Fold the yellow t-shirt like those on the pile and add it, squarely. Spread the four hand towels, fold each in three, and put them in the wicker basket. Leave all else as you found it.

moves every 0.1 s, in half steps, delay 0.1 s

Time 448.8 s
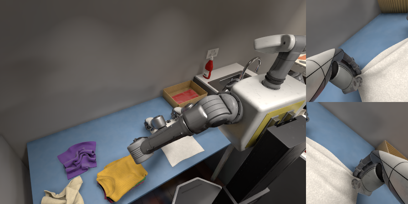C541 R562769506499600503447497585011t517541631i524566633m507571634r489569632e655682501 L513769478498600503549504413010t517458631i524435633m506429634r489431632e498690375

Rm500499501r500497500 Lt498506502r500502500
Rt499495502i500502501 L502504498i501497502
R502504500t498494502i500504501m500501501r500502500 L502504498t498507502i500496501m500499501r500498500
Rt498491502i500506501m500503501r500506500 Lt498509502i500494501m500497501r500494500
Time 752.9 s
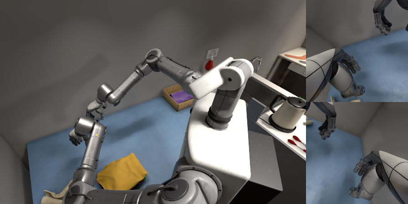C541 R423724456514599501401514495043t514521634i525580635m506581635r489581632e516627483 L414725409513599494587486452043t514479634i525419636m507420635r488419632e452674313

R492500461501494504500 L500496462503498504500m500499500
R488500437501492506500 L501494441503496504500
R488500423499490506500 L505492430503496506500
R488502421499488508500 L507490426503496508500
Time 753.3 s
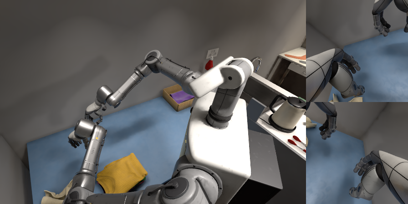C541 R421724450512599501401512491043t514521634i525580635m506581635r489581632e514630482 L414725403510599495588488454044t514479634i525419636m507419635r488419632e452676306

R488504421499488508500t500499500i500501500r500501500 L507492426503496506500t500501500i500499500r500499500
R488502421497488509500e472524474 L506492424503496506500e501506429
R485502419497488509500 L504492424503496506500
R485504419499488508500 L504492424501496506500
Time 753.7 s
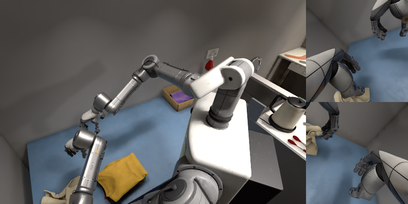C541 R418725434506600501402506483044t514521634i525581635m506581635r489582632e510635478 L415723388505600498590495456045t514480634i525419636m507419635r488418632e453679290

R486504423499488508500m500501500 L505494426501496506500
R490502437497490507500 L505494441
R493500453497492505500 L505494457501498504500
R504498501500500500500 L502498500500500500500
